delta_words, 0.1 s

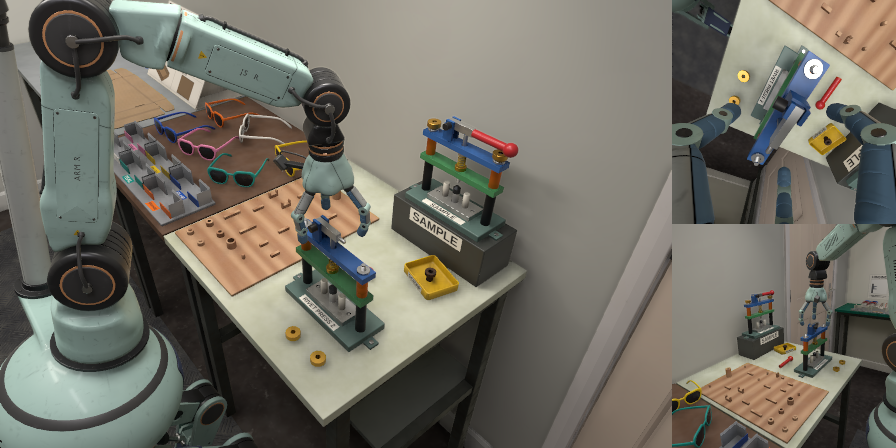R -10 593 765, 4 100 1, 78 -3 62, 107, tips 0 -62 146, 53 31 147, -53 31 147. Base. Camera 813, 0 61 79, 100 0 0

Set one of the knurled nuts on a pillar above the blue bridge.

R right 1 up 16 away 2 ccw 1 tipleft 1 open 1t500500500i500500500m500500500 B500500500
